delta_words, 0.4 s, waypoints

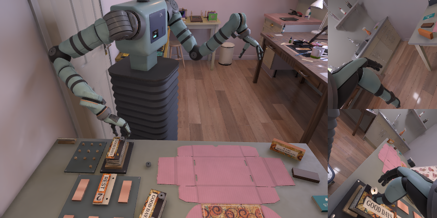R -204 599 679, 0 100 -1, 98 0 -22, 33, tips 13 17 104, 20 62 106, 5 62 105. L 456 402 1067, 0 100 0, -92 0 40, 81, tips 13 10 103, 18 -89 104, 3 -90 105. Base. Camera 1519, -1 57 82, 100 3 0

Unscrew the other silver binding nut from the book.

R left 3 down 3 away 2 cw 1 close 1t500500500i500500500m500500500 L near 1 B500500500
